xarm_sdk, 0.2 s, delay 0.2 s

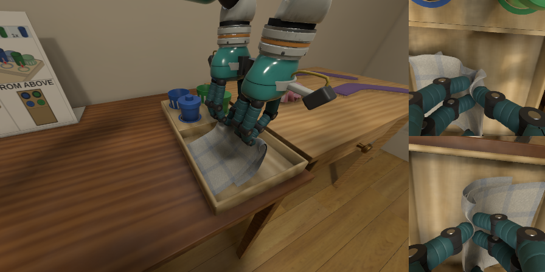R 419 -92 85, 7 6 -100, -55 83 1, 0, tips 0 -12 145, 12 4 145, -12 2 147. L 494 -60 85, -8 -4 -100, 44 -90 0, 0, tips 0 4 144, 12 -16 145, -12 -9 147. Base. Head 0 38. Camera 193 0 261, 79 0 -62, 0 -100 0
right.set_servo_cartesian([418.5, -92.2, 84.8, 179.2, 5.1, -146.6])
right.set_gripper_position(0)
right.move_thumb(0.0, -12.3, 144.5)
right.move_index(11.5, 3.7, 145.4)
right.move_middle(-11.5, 1.8, 147.2)
left.set_servo_cartesian([494.0, -59.7, 84.7, -179.9, 5.2, 25.8])
left.set_gripper_position(0)
left.move_thumb(0.0, 4.5, 143.7)
left.move_index(11.5, -15.6, 144.9)
left.move_middle(-11.5, -8.5, 146.7)
base.move(0.0, 0.0, 0.0)
head.move(0.0, 38.1)

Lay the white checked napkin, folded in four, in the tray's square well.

right.set_servo_cartesian([434.6, -125.5, 44.1, 179.8, 5.2, -146.5])
right.move_thumb(0.0, -1.6, 140.3)
right.move_index(11.5, -3.8, 141.7)
right.move_middle(-11.5, -9.2, 141.1)
left.set_servo_cartesian([510.6, -93.0, 44.0, -180.2, 4.8, 25.9])
left.move_thumb(0.0, -4.3, 139.5)
left.move_index(11.5, -11.4, 143.9)
left.move_middle(-11.5, 2.4, 142.2)
